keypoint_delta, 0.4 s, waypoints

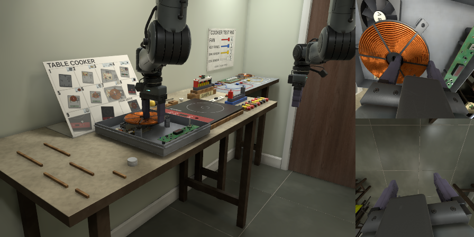R 520 300 1208, 0 100 0, 45 0 89, 88. L -87 326 1035, 0 100 0, 80 0 -61, 63. Base. Camera 1195, 0 30 95, 100 -2 0

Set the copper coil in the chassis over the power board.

R500500500 L500508500490501507506500496 B500500500
